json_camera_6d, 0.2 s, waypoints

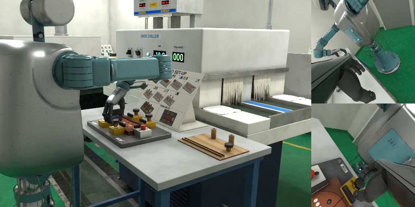R -175 70 1282, -2 97 23, -66 16 -74, 39, tips 15 19 124, 24 74 125, 7 74 125. L -500 -80 1614, -1 97 22, -40 -21 89, 64, tips 15 -7 124, 21 -87 126, 4 -86 125. Base. Camera 442, 1 -97 -23
{"right": {"position": [-0.175, 0.070, 1.282], "rotation": [0.755, 0.166, -0.634, -0.655, 0.163, -0.738], "gripper": 0.039, "thumb": [0.015, 0.019, 0.124], "index": [0.024, 0.074, 0.125], "middle": [0.007, 0.074, 0.125]}, "left": {"position": [-0.500, -0.080, 1.614], "rotation": [-0.917, 0.079, -0.391, -0.399, -0.210, 0.893], "gripper": 0.064, "thumb": [0.015, -0.007, 0.124], "index": [0.021, -0.087, 0.126], "middle": [0.004, -0.086, 0.125]}, "base": [0.000, 0.000, 0.000]}

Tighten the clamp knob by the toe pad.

{"right": {"position": [-0.174, 0.071, 1.281], "rotation": [0.980, 0.053, -0.191, -0.198, 0.222, -0.955], "gripper": 0.032, "thumb": [0.015, 0.024, 0.124], "index": [0.024, 0.069, 0.125], "middle": [0.007, 0.069, 0.125]}, "left": {"position": [-0.500, -0.080, 1.614], "rotation": [-0.917, 0.080, -0.391, -0.399, -0.210, 0.893], "gripper": 0.065, "thumb": [0.015, -0.007, 0.124], "index": [0.021, -0.087, 0.126], "middle": [0.004, -0.086, 0.125]}, "base": [0.000, 0.000, 0.000]}
